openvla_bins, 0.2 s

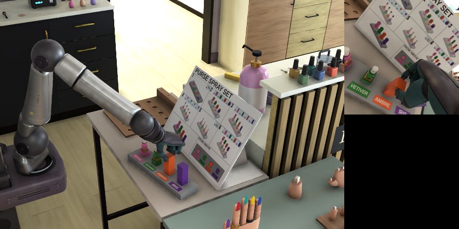R -13 152 1566, 3 84 55, 76 -37 53, 8, tips 15 34 123, 16 69 125, 6 45 62, -10 43 56, -22 42 51. Base. Camera 1033, 1 -86 -51

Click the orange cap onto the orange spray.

129 121 125 128 128 128 0 128 128 128 128 128 128 128 128 128 128 128 128 128 128 128 128 128 128
